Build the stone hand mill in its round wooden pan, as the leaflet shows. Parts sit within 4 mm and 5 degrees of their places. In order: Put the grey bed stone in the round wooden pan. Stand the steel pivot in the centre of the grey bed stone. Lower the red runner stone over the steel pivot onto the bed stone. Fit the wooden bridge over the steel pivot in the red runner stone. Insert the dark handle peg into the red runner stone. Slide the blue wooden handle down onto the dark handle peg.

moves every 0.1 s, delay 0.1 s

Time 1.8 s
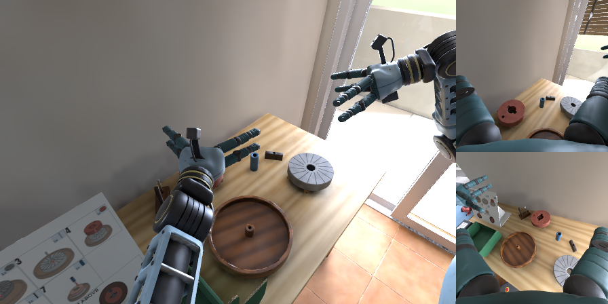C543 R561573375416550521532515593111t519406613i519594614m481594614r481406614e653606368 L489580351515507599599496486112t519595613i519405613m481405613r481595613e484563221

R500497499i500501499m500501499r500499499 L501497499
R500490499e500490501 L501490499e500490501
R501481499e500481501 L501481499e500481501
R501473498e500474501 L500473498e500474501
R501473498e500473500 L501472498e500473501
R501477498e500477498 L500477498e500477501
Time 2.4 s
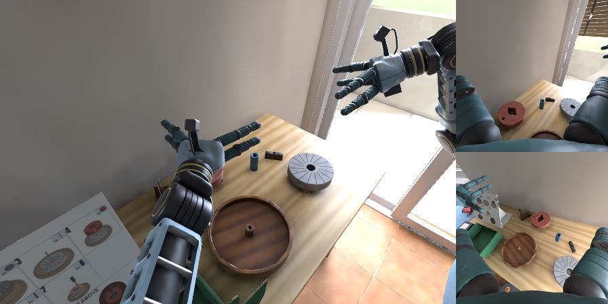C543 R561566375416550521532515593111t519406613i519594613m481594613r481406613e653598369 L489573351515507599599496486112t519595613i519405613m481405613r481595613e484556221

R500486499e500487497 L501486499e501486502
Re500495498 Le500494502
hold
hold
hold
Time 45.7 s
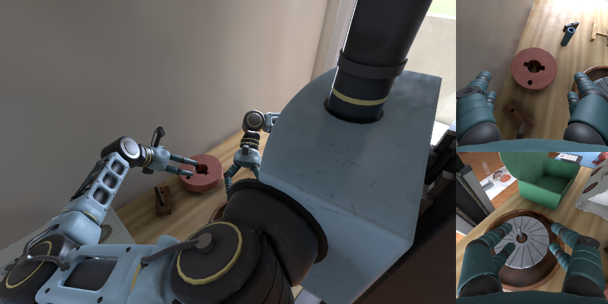C543 R506643362480557421403500525061t519461631i519539631m481538631r481462631e594610402 L454638391539571559584499445112t519572627i519429628m481429628r481571628e438587283

R484506539503508500500t500494500i500506500m500507500r500493500 L516539519501502501500e520515527
R483507539503508499500t500491500i500510500m500510500r500490500 L510527512
R483507538503508499500 L505515506
R483507539503508499500t500491499i500510499m500510499r500490499 L502506501
R484506538503508499500
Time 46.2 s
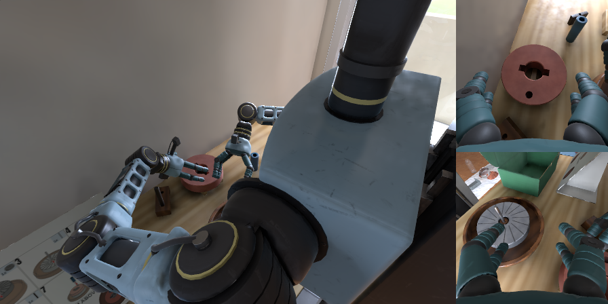C543 R498647380471560425407500536085t519449632i519551632m481551632r481450632e589610405 L460653399540571558582500443112t519573627i519426627m481426627r481574627e445594294

R484506539503508499500t500491500i500509500m500509500r500490500
R484506539503508499500t500495500i500506500m500505500r500494500
R483506539503508499500t500492500i500509500m500509500r500491500
R483506539502508499500t500495500i500506500m500506500r500495500
R483506539502509499500t500491497i500509497m500509497r500491497
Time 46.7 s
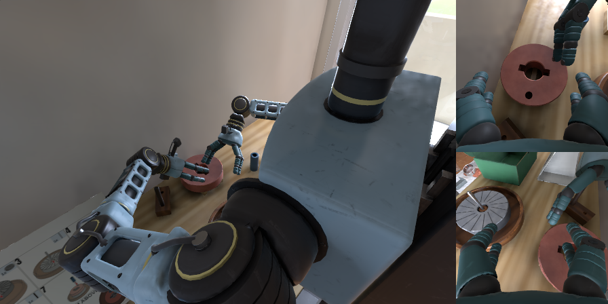C543 R490650397464563431411500546108t519437631i519562631m481562631r481438631e581610408 L460654399540571558582501443112t519573627i519426627m481426627r481574627e446594294

R484506539503509499500t500495498i500505498m500505498r500495498
R484506538503508499500t500492495i500508495m500508495r500492495
R484506537503508499500
R485506533502507499500
R488505527502506499500m500502499
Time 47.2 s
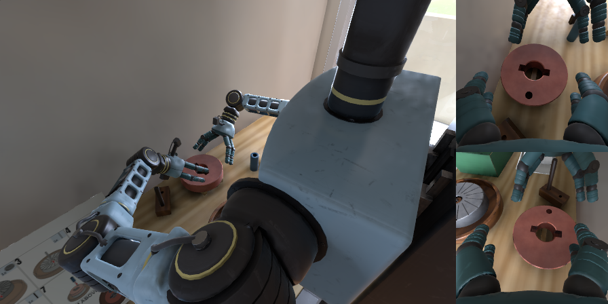C543 R481653416456565438418500557111t519426626i519574627m481573627r481427627e569608411 L460654399540571558582501443112t519573627i519426627m481426627r481574627e446594294

R492503518502504499500
R496501509
R498500503
R500499500501501500500
hold
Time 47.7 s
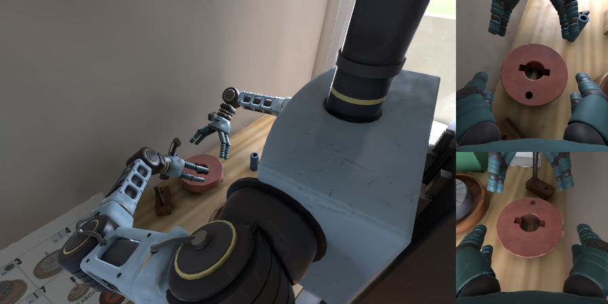C543 R478654423454566441421500561111t519425626i519575626m481575626r481426626e566607412 L460654399540571558582501443112t519573627i519426627m481426627r481574627e446594294

hold
R500500499
hold
hold
hold
hold
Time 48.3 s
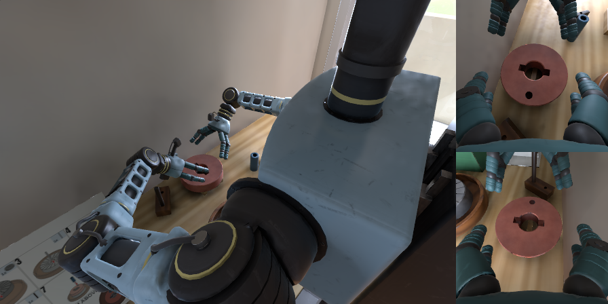C543 R478655423454567441421499561111t519425626i519575626m481575626r481426626e566607412 L460654399540571558582501443112t519573627i519426627m481426627r481574627e446594294

hold
R500498498 L500499498
L499499498
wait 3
R501503497 L501503498
R501508496 L502508497
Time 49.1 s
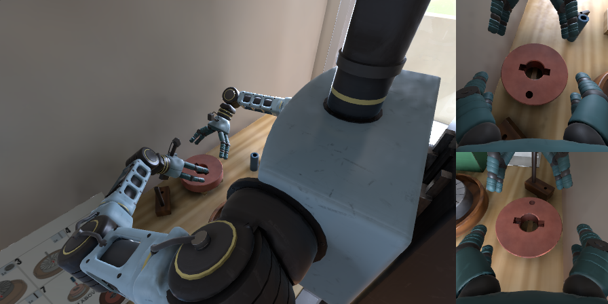C543 R478654423454567441421499561111t519425626i519575626m481575626r481426626e566607412 L460654399540571558582501443112t519573627i519426627m481426627r481574627e445594293

R501519494 L503519497500500499500
R500527493500500499500 L504527497
R499532492 L505532498
R498530492 L505530501
R496522491 L506522504
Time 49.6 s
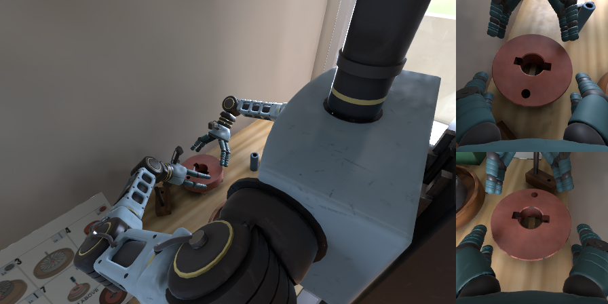C543 R478664421454567441421500561111t519425626i519575626m481575626r481426626e564609410 L461664399541570558582500443112t519573627i519426627m481426627r481574627e449598295

R494513490 L507513506
R493506490 L508505507
R494502491 L507502507
R495500492 L506500506
R495499492 L506499505
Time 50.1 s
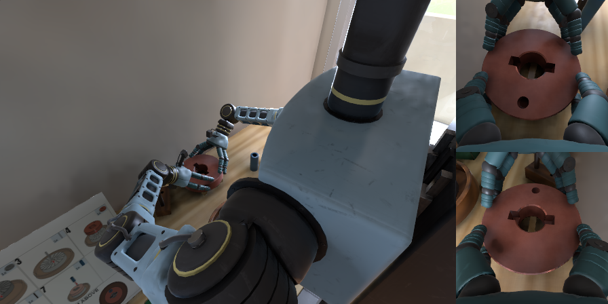C543 R475669417455567441421500561111t519425626i519575626m481575626r481424625e561611407 L464669402541571558582500443112t519573627i519426627m481425626r481574627e454601300

R495499493 L505499504r500499500
R496498493r500503502 L504498504m500503502
R497498494m500496502r500505503 L504498503m500505503
Rr500507504 Lr500495502
R498499496m500494503r500508505 L503498501m500507504r500494503
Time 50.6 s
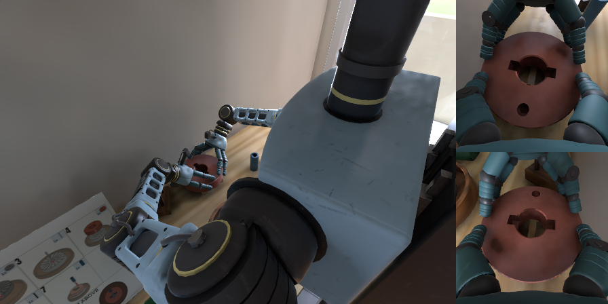C543 R474669416455567441421500561111t519425626i519575626m481579624r481420623e561611407 L465669404541571558582500443112t519573627i519426627m481422624r481578624e456600302

R498499496m500493504r500509506 Lm500508504r500492504
Rm500492504r500511506 Lm500509505
Rm500491504r500512506 Lm500510505r500491505
Rm500490505r500513507 Lm500511506r500490506
Rr500514507 Lm500512506r500489506
Rm500489506r500515507 Lr500488506
Rr500516508 Lm500513506r500487506
Rm500488506r500517508 Lm500514506r500486506
R497499495m500487507r500518508 L503498502m500515507
Rm500486507r500519508 L504498502m500516507r500485507
R496499494m500485507r500520508 L505498503r500484507
R495499493m500484508r500520509 L505498504m500517507
R495499492m500483508r500521509 L506498504m500518508r500482508
Rm500482508r500522510 Lm500519508
